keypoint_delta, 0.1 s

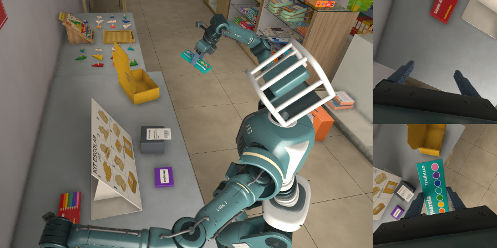R 90 594 1145, -34 91 24, 56 0 83, 56. L -267 814 334, -8 98 16, 89 0 46, 100. Base. Camera 972, 4 65 76, 100 -7 0

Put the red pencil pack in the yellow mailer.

R500500500502500505497500497 L500500500500500501500500501 B501518465
